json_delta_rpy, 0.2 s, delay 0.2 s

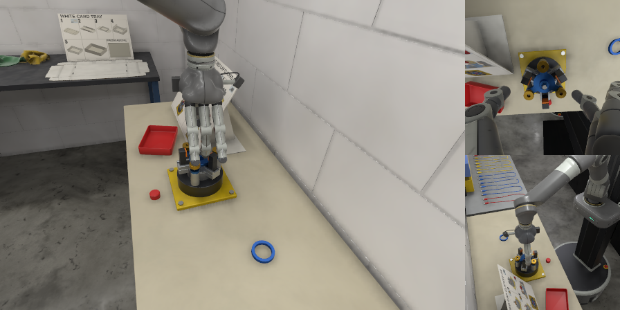R 648 78 173, -1 0 -100, -44 -90 1, 121, tips 0 -76 176, 30 123 158, 0 69 178, -30 123 159. Camera 337 -386 523, 54 59 -60, 77 -64 7

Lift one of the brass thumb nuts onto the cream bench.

{"arm": {"position": {"x": 8.8, "y": -4.7, "z": -0.4}, "rotation": {"roll": -0.1, "pitch": -0.2, "yaw": 1.6}, "grip": 0.60, "thumb": {"thumb_x": 0.0, "thumb_y": 4.9, "thumb_z": 0.1}, "middle": {"middle_x": 0.0, "middle_y": -7.5, "middle_z": 0.0}}}
